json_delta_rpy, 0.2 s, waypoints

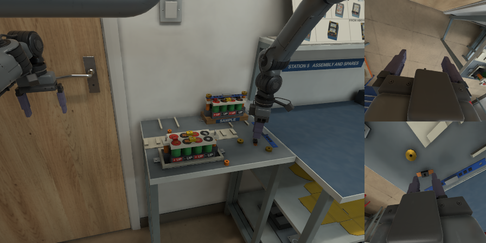R 283 -591 47, 0 0 -100, 84 -55 0, 34. L 419 146 174, 0 0 -100, 0 -100 0, 94. Base. Camera -325 -77 507, 83 -27 -49, -30 -95 2

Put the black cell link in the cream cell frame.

{"right": {"position": {"x": -0.8, "y": -0.1, "z": -7.5}, "rotation": {"roll": 0.0, "pitch": 0.0, "yaw": 2.0}}, "left": {"position": {"x": -0.2, "y": 0.1, "z": -0.1}}, "base": {"forward": -0.2, "left": -0.2, "turn_left": 0.0}}
